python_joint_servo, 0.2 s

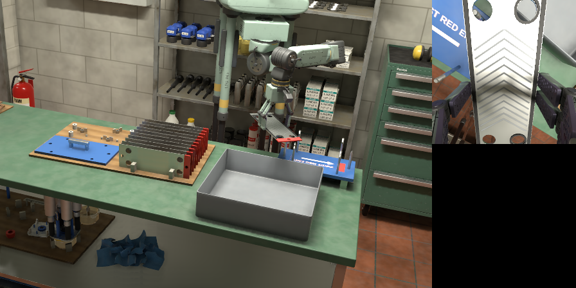R joints -45 109 84 96 70 94 -65, 735 -54 173, 0 -1 -100, 21 -98 1, 89. Torso joints 602. Base. Camera 2414 -536 870, -90 14 -42, 13 99 7
arm.servo_j([-0.780, 1.904, 1.460, 1.672, 1.223, 1.634, -1.134])
arm.gripper.move(0.089)
torso.move(0.602)
base.move(0.000, 0.000, 0.000)

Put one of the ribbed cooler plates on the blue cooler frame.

arm.servo_j([-0.834, 1.920, 1.500, 1.595, 1.219, 1.629, -1.299])
arm.gripper.move(0.080)
